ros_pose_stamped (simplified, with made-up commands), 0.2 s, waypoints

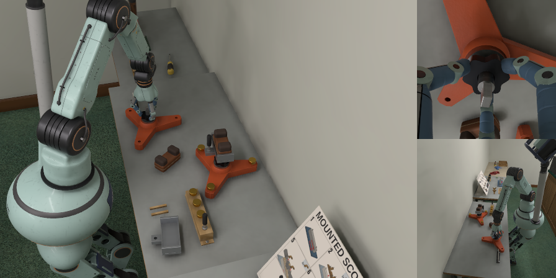R 273 350 84, 0 1 -100, 95 -30 0, 39, tips 0 -28 145, 24 13 146, -24 14 145. Base. Camera 97 -1091 1237, 21 71 -67, 96 -28 1
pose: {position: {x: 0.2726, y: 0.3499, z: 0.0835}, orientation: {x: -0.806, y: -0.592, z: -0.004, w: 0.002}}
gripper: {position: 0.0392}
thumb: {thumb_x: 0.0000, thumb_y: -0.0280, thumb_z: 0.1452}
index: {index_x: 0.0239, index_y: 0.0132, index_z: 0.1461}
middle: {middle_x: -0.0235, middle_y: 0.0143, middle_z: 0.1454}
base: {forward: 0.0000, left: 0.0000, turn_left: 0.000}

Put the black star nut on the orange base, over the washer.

pose: {position: {x: 0.2728, y: 0.3489, z: 0.0844}, orientation: {x: -0.988, y: -0.155, z: -0.002, w: 0.004}}
gripper: {position: 0.0242}
thumb: {thumb_x: -0.0010, thumb_y: -0.0061, thumb_z: 0.1354}
index: {index_x: -0.0050, index_y: -0.0009, index_z: 0.1301}
middle: {middle_x: 0.0046, middle_y: -0.0047, middle_z: 0.1275}
base: {forward: -0.0005, left: 0.0003, turn_left: 0.000}
